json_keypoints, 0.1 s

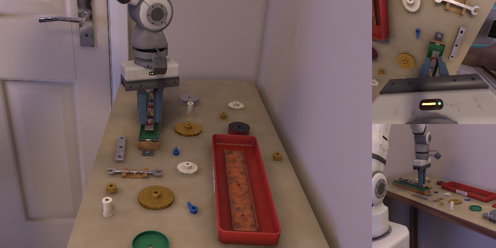R 514 61 58, 0 0 -100, -100 -9 0, 20. Base. Camera 367 -687 444, 26 85 -47, 96 -27 5
{"arm": {"points": [514.0, 61.7, 177.9, 533.7, 63.1, 57.9, 493.9, 59.3, 58.0]}, "base": [0.0, 0.0, 0.000]}

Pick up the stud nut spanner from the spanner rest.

{"arm": {"points": [514.0, 61.6, 179.8, 533.9, 63.1, 59.8, 493.6, 59.3, 59.8]}, "base": [0.1, 0.0, 0.000]}
